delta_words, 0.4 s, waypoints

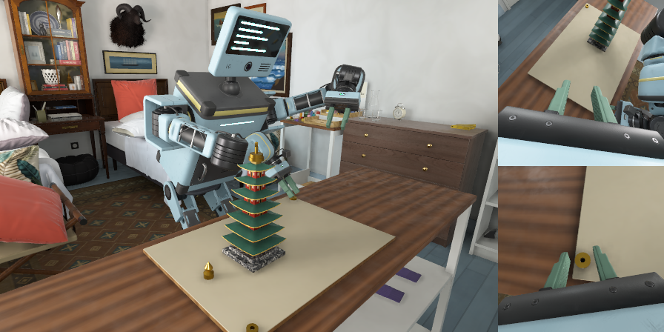R 177 437 1109, 57 74 -36, -53 0 -85, 40. L 290 163 1028, -32 74 -59, -88 0 47, 37. Base. Camera 477, 1 29 96, 100 -2 0

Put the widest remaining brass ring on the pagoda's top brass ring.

R down 13 tipaway 0 L right 0
